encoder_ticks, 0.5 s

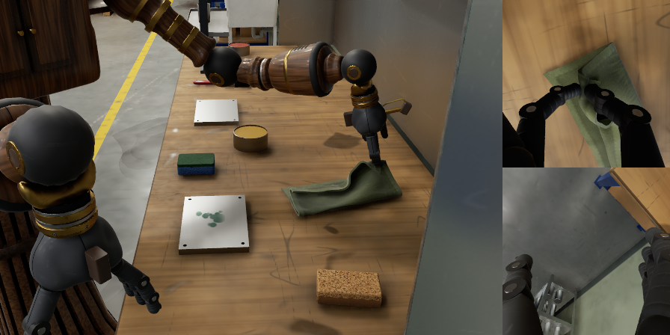R joints 53 0 61 0 -114 -90, 699 -236 181, 0 0 -100, 0 100 0, 126, tips 0 -75 145, 23 74 147, 0 74 147, -23 74 147. L joints 34 32 66 20 -87 106, 645 553 79, 22 16 -96, 50 -87 -3, 2, tips 0 7 143, 23 -103 128, 0 -13 145, -23 -104 128. Torso joints 863. Camera 1120 -424 614, -59 66 -47, 74 67 0
2648,2048,2745,2048,750,1024,126,0,-75,145,23,74,147,0,74,147,-23,74,147,2429,2409,2794,2280,1054,3258,2,0,7,143,23,-103,128,0,-13,145,-23,-104,128,863

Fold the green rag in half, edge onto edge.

2648,2047,2746,2047,750,1024,126,0,-75,145,23,74,147,0,74,147,-23,74,147,2417,2422,2783,2302,1074,3231,0,0,1,141,23,-103,128,0,-5,142,-23,-103,128,863
